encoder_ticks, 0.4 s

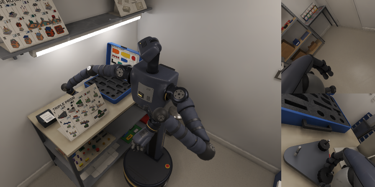R joints 20 74 -57 40 -72 92 -2, 201 -676 31, 1 -1 -100, -73 68 -1, 36, tips 15 21 124, 24 71 125, 6 72 125, -10 40 66, -21 39 60. L joints 58 54 -31 134 69 -100 41, 437 202 385, 0 0 -100, -94 34 0, 21, tips 15 -29 125, 24 -65 125, 7 -65 125, -10 -41 66, -21 -39 60. Torso joints 842. Base. Camera 869 522 1192, -62 -46 -64, -61 79 2
2279,2894,1394,2509,1229,3096,2027,36,15,21,124,24,71,125,6,72,125,-10,40,66,-21,39,60,2705,2657,1697,3568,2837,908,2514,21,15,-29,125,24,-65,125,7,-65,125,-10,-41,66,-21,-39,60,842,0,0,2048

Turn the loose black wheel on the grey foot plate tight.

2278,2880,1408,2458,1269,3111,2071,17,17,49,116,22,56,121,5,58,121,-10,40,63,-21,39,57,2705,2657,1697,3568,2837,908,2515,22,15,-28,125,24,-66,126,7,-65,125,-10,-41,66,-22,-39,59,842,0,0,2048
